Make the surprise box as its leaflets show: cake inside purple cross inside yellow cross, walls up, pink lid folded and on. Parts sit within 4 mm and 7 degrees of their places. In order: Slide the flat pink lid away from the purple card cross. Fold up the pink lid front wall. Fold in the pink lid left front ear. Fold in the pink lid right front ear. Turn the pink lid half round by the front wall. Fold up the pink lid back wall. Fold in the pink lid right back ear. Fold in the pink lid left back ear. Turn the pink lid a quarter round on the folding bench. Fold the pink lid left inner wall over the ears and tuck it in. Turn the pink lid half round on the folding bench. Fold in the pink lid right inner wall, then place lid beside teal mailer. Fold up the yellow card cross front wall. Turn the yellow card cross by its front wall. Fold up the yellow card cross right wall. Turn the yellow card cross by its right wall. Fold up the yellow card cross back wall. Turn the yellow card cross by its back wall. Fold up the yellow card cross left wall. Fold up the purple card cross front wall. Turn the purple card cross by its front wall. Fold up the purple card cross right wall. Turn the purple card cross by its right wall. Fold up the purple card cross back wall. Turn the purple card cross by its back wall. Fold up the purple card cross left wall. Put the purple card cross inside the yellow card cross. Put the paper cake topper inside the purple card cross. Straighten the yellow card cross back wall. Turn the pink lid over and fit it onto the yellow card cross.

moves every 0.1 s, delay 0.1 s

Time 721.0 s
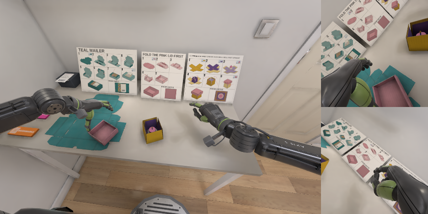C546 R544607341482584551473446580000t533578594i529610622m506540564r490537559l478537554e625569259 L425611340500600500453500412096t515523617i521384618m504383619r488383616l472389598e368553260 E506546

L491539499
L501529499
L502509499
hold
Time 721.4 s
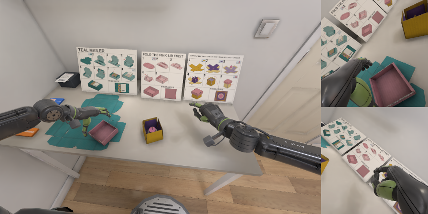C546 R544607341482584551474446580000t533578594i529610622m506540564r490537559l478537554e625569259 L421623340500600500447500415096t515523617i521384618m504383619r488383616l472389597e368554258 E506546

hold
hold
hold
L501498500
hold
